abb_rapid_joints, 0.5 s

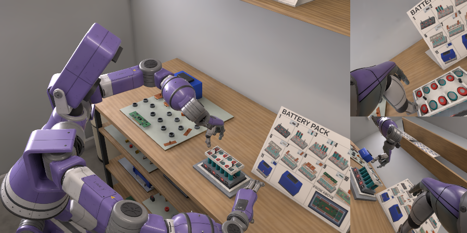R joints 111 54 -110 63 19 47 50, 657 -246 151, 56 48 -67, 21 71 68, 96, tips 15 -12 123, 21 106 124, 4 106 125, -13 107 122. L joints 119 28 -98 93 57 -92 104, 592 115 131, 1 0 -100, -79 -61 -1, 33, tips 15 -13 125, 15 -79 126, 6 -43 74, -10 -40 66. Torso joints 438. Base. Camera 367 -1087 1105, 4 82 -57, 100 -8 -3
T_ROB_R: MoveAbsJ [111.4,54.0,-110.2,63.2,19.0,47.2,50.1], vmax, fine, tool0;
T_ROB_R: g_MoveTo 96.0;
T_ROB_R: Set_thumb [15.0,-12.1,123.1];
T_ROB_R: Set_index [21.1,105.7,124.2];
T_ROB_R: Set_middle [4.0,106.4,125.3];
T_ROB_R: Set_ring [-12.5,106.8,121.6];
T_ROB_L: MoveAbsJ [118.8,27.6,-98.1,93.4,56.5,-92.2,104.5], vmax, fine, tool0;
T_ROB_L: g_MoveTo 33.2;
T_ROB_L: Set_thumb [15.0,-12.8,124.7];
T_ROB_L: Set_index [15.0,-78.6,125.5];
T_ROB_L: Set_middle [6.1,-43.4,73.9];
T_ROB_L: Set_ring [-10.0,-40.3,66.0];
Set_torso [438.1];
Set_base [0.0,0.0,0.0];

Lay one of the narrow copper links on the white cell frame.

T_ROB_R: MoveAbsJ [111.1,53.9,-110.2,62.9,19.1,47.3,49.9], vmax, fine, tool0;
T_ROB_R: Set_thumb [14.9,-12.0,123.1];
T_ROB_R: Set_index [21.1,105.6,124.3];
T_ROB_R: Set_middle [3.9,106.3,125.3];
T_ROB_R: Set_ring [-12.6,106.7,121.6];
T_ROB_L: MoveAbsJ [117.5,46.3,-100.3,106.8,54.2,-93.9,110.1], vmax, fine, tool0;
T_ROB_L: g_MoveTo 13.3;
T_ROB_L: Set_thumb [15.9,-26.5,123.7];
T_ROB_L: Set_index [16.2,-60.8,124.6];
T_ROB_L: Set_middle [6.1,-43.3,74.0];
T_ROB_L: Set_ring [-9.9,-40.1,65.8];
Set_torso [439.3];
